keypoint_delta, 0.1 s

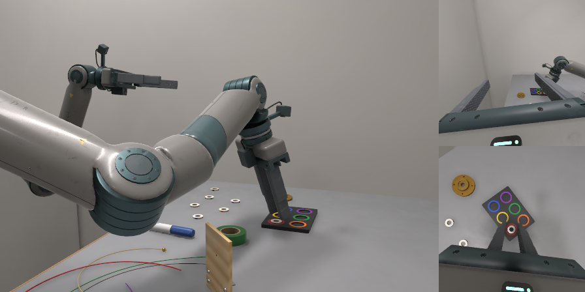R 126 277 830, 30 95 13, 41 0 -91, 31. L -154 8 1161, 97 7 -23, -22 -10 -97, 128. Camera 310, 0 16 99, 100 1 0

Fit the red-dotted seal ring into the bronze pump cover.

R501508499
